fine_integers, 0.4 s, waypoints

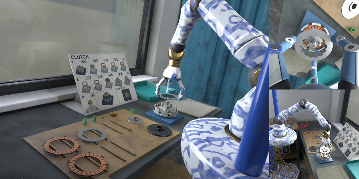R 596 -25 123, 1 0 -100, 82 57 1, 102, tips 0 -62 147, 51 28 147, -50 29 147. Base. Camera -345 534 426, 90 -36 -27, -33 -93 13
59624,-2521,12306,14519,27789,82,10249,0,-6164,14657,5144,2835,14651,-4966,2871,14670,0,0,0

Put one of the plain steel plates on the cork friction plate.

59624,-2521,11506,14545,27743,64,8871,0,-5156,14683,3873,2040,14650,-3761,2170,14629,-7,14,0
